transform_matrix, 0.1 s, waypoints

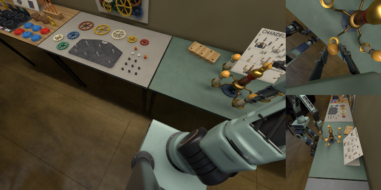R 425 -276 186, 0 1 -100, 88 -47 0, 42. Base. Camera -24 161 683, 40 18 -90, 42 -91 0
matrix: 0.469 0.883 -0.001 0.425 0.883 -0.469 0.007 -0.276 0.006 -0.004 -1.000 0.186; gripper: 0.042
base: 0.000 0.000 0.000

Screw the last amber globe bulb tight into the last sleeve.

matrix: 0.983 0.181 -0.005 0.426 0.181 -0.983 0.004 -0.276 -0.004 -0.005 -1.000 0.184; gripper: 0.039
